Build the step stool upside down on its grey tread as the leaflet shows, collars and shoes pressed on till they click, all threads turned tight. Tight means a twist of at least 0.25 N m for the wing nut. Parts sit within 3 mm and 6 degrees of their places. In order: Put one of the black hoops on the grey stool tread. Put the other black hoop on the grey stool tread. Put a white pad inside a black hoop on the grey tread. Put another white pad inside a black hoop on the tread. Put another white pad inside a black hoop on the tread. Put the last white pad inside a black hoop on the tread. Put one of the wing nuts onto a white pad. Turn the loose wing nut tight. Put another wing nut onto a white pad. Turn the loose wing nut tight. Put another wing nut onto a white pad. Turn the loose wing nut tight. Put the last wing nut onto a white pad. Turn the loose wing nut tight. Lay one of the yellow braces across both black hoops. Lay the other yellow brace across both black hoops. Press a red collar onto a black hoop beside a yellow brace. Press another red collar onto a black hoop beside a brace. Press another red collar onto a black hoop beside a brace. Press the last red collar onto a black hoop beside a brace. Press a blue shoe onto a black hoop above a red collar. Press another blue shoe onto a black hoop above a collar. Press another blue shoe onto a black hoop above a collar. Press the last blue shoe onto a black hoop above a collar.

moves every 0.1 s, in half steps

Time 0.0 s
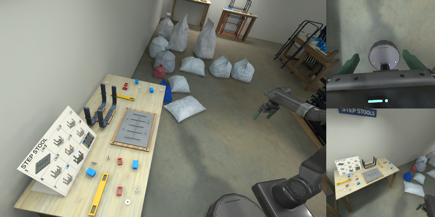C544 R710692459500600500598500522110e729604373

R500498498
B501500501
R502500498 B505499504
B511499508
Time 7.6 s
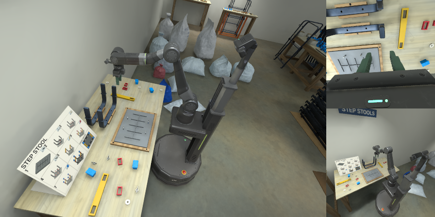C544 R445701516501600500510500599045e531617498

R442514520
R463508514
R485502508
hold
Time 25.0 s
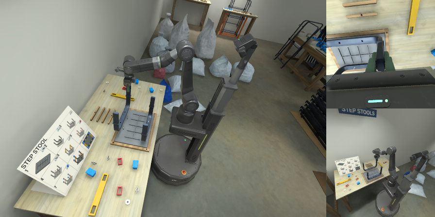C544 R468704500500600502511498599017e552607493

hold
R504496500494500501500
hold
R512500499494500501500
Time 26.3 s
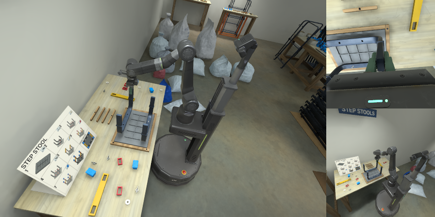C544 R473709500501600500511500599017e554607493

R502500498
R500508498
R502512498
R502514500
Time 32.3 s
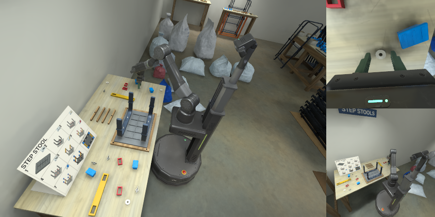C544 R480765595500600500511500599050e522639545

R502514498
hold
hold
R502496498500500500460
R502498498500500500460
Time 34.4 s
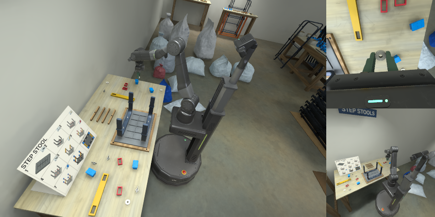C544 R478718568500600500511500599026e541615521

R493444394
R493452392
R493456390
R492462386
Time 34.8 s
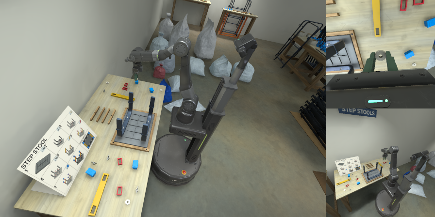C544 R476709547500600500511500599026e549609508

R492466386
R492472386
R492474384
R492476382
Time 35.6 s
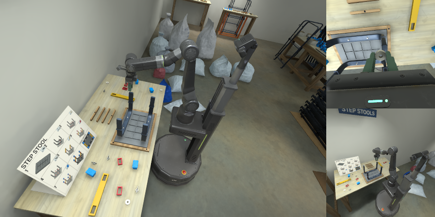C544 R472698493500600501511499599026e558605492

R492538400
R494574424
R497600450
R499612474
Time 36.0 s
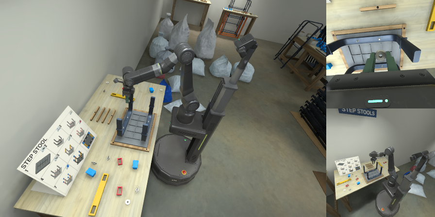C544 R470716479501600500511500599026e550608486

R501612490
R502602498
R502586500
R502562502
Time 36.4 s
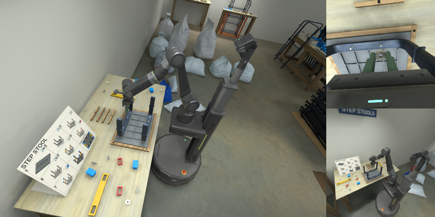C544 R470737478501600500511500599026e539614482

R502538502
R502518502
hold
hold
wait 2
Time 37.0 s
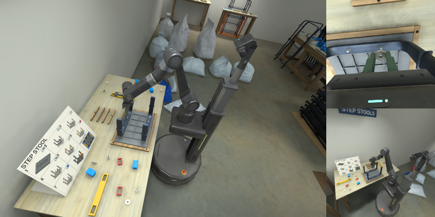C544 R470741478500600500511500599026e535616481

hold
R502498504
hold
R502498502
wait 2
R502516500
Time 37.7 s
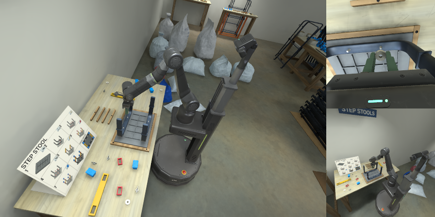C544 R470741478500600500511500599026e535616481

R504532500
R504542500
R502540502
R502532502
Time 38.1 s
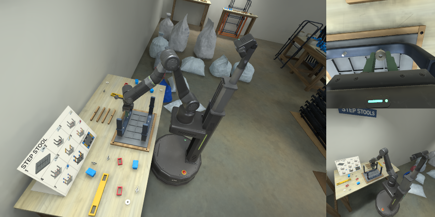C544 R470749478500600500511500599026e530620479

R502524502
R502518500
R502516500
R502514500
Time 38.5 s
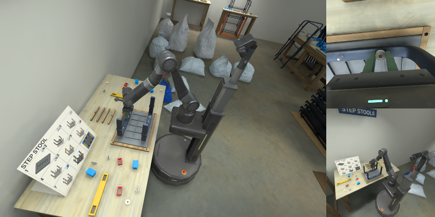C544 R470753478500600500511500599026e527622478

R502512502
R502508502
hold
R502498500
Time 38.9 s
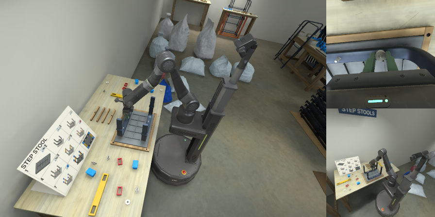C544 R471756478500600500511500599026e526623478

hold
R502498500500500500525
hold
hold
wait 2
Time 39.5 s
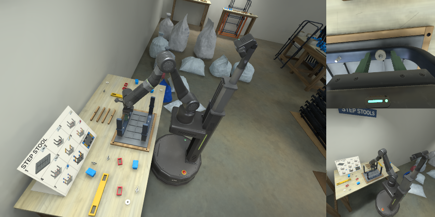C544 R471756478500600500511500599051e526623478

hold
R502494502
R502474502
R502448500
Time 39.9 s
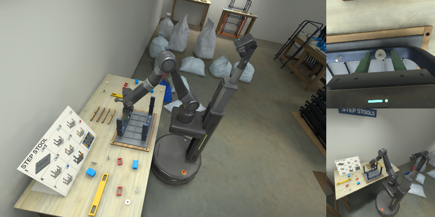C544 R471754478500600500511500599051e527622478

R502416496
R503394492
R505384485
R506384475
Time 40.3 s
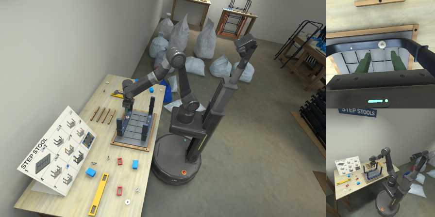C544 R471732476500600500511500599051e541613482

R508388461
R513394446
R515410428
R517426412
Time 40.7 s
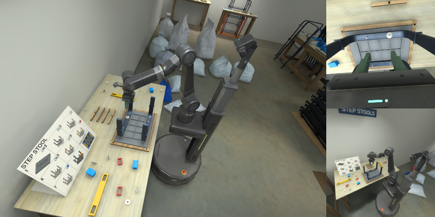C544 R473712467500600500511500599051e553608481

R520446397
R523466391
R522486385
R522500383
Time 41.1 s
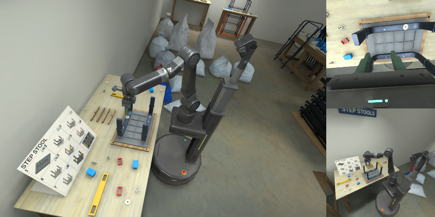C544 R477702444500600500511500599051e556608475

R522512385
R523520387
R523530387
R521534387
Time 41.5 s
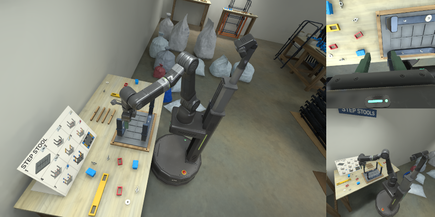C544 R481705418500600501511499599051e553613462

R521536389
R521538391
R521540393
R521540391
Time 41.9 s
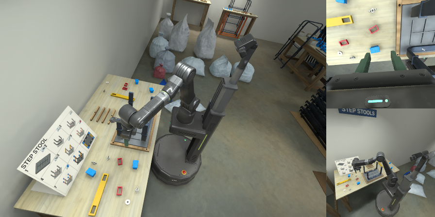C544 R486715391500600500511500599051e550621447

R521542391
R521544393
R521544393
R521546393
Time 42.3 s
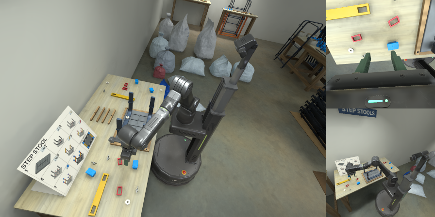C544 R490723370500600500511500599051e549633431

R521550395
R520552397
R518556400
R519562406
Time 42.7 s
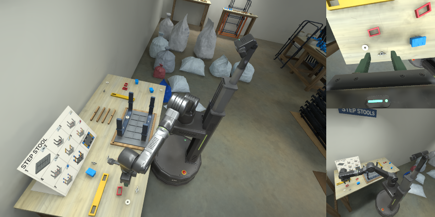C544 R495736343500600500511500599051e548651415

R516564422
R512560440
R506548465
R505536485
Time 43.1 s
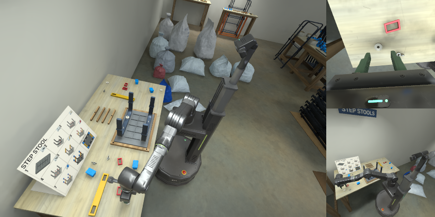C544 R497749330500600500511500599051e548670405

R502518498
hold
hold
hold
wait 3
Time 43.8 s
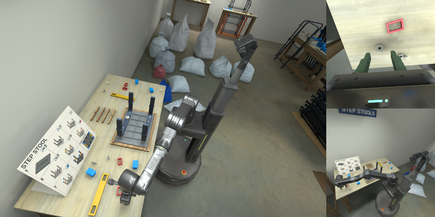C544 R497752329500600500511500599051e548671404

hold
R500516502
R502536500
R502550498
R504550496
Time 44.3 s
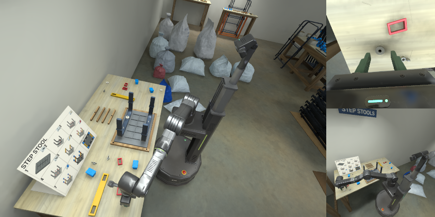C544 R497759329500600500511500599051e547675403

R502542500
R502530502
R500512502
hold
